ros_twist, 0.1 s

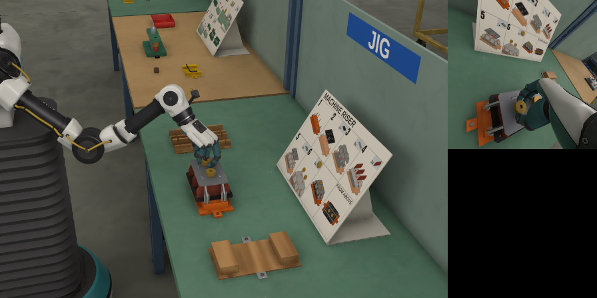R 602 -408 99, 1 2 -100, 72 -70 -1, 22, tips 12 28 124, 24 65 125, 6 65 125, -10 42 57, -22 41 52. Base. Camera 266 -1795 960, 24 83 -50, 96 -27 1

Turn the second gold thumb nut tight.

twist: {linear: {x: 0.007, y: -0.005, z: -0.010}, angular: {x: 0.05, y: 0.02, z: -1.94}}
gripper: {position: 0.006}
thumb: {thumb_x: 0.010, thumb_y: -0.016, thumb_z: 0.008}
index: {index_x: 0.000, index_y: 0.000, index_z: 0.000}
middle: {middle_x: 0.000, middle_y: 0.000, middle_z: 0.000}
ring: {ring_x: 0.000, ring_y: 0.000, ring_z: 0.000}
little: {little_x: 0.000, little_y: 0.000, little_z: 0.000}
cmd_vel: {linear: {x: 0.000, y: -0.001}, angular: {z: -0.01}}
